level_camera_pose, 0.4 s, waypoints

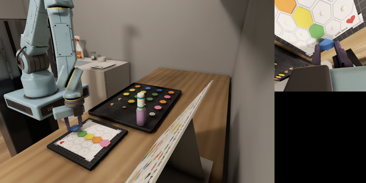R -238 362 536, 0 100 0, -86 0 -51, 34. Base. Camera 1184, -1 39 92, 100 2 0
R441590384500600500414500449034 B500500500

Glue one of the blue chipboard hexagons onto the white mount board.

R441592384500600500414500449031
